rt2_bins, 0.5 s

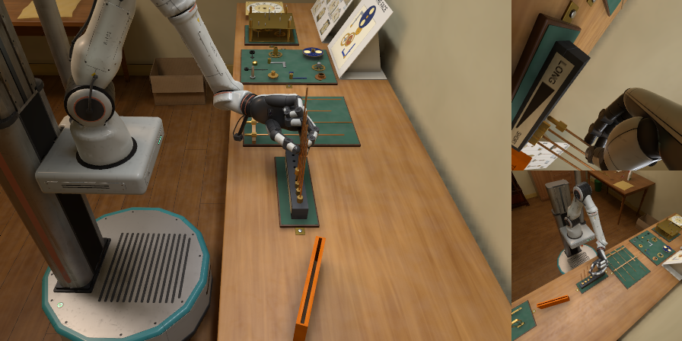R 604 -115 144, 24 -97 3, 97 24 1, 0, tips 21 55 176, 34 75 178, 9 76 177, -15 61 79, -31 59 72. Base. Camera 497 -870 743, 0 74 -67, 100 1 1

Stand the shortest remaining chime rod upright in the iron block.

0 128 128 123 128 128 128 255 128 128 128 128 128 128 128 128 128 128 128 128 128 128 128 128 128 128
